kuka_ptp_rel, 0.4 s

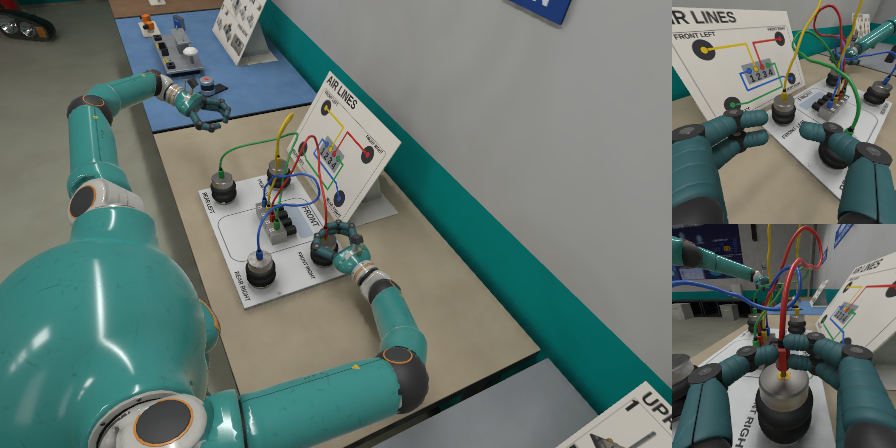R joints 108 30 -102 74 42 44 131, 493 209 906, -18 98 3, 98 18 3, 6, tips 0 -14 130, 12 7 131, -12 11 131. L joints -29 91 29 48 2 91 165, 364 656 965, 68 -66 -32, -70 -72 0, 30, tips 0 24 130, 12 -23 131, -12 -23 131. Torso joints 385. Base. Camera 162 -477 1668, 33 63 -70, 91 -41 6

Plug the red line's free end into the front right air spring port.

R: PTP_REL {A1 -0.47, A2 -0.35, A3 -0.04, A4 -0.52, A5 -0.18, A6 0.22, A7 -0.19}
R: GRIP(0.0)
